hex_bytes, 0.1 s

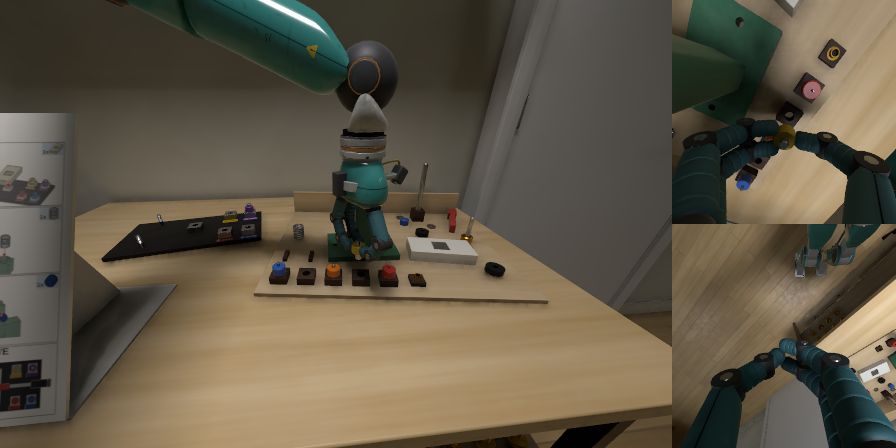R 353 -72 -76, 0 100 0, -80 -1 60, 0, tips 0 -7 145, 12 3 146, -12 3 146. L 35 199 307, 0 100 1, 47 0 -88, 13, tips 0 18 129, 12 -13 131, -12 -12 131. Base. Head 37 26. Camera 264, 0 44 90, 100 0 0

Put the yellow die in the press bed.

800800800800800800FFF80080080080080080080080080078C6FB7F5800800800FFA8007F280080080080080080D800800800800800800
